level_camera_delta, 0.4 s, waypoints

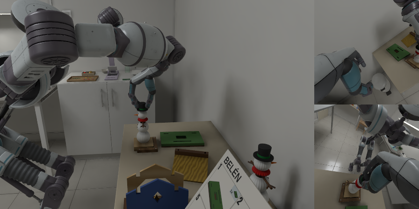R -63 322 930, -1 100 -1, -95 0 30, 21, tips 22 37 153, 33 78 154, 9 79 154. L -124 200 1231, 0 100 1, -100 0 -1, 41, tips 22 -16 147, 22 -101 148, 8 -54 93. Base. Camera 522, 0 33 94, 100 1 0

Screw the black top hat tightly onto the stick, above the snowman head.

R500500500501516499486t501512497i499492498m499495498 L500500500500499500499t500500500i500500500m500500500 B500500500
